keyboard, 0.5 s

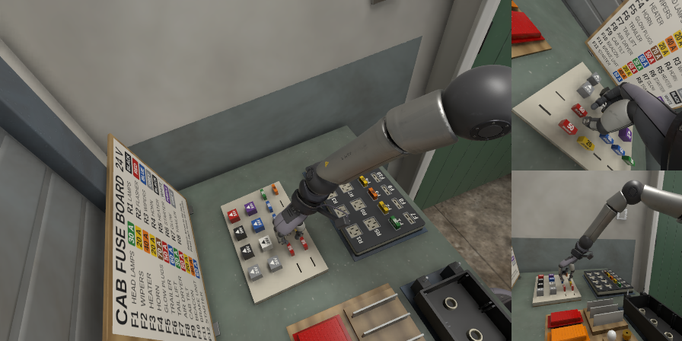R -39 664 310, 0 100 0, -94 0 -35, 9, tips 12 24 104, 13 54 105, 5 36 62, -8 34 55. Base. Camera 737, -15 77 63, 98 19 0

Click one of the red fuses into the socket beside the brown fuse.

> a2 f6 s3 x1
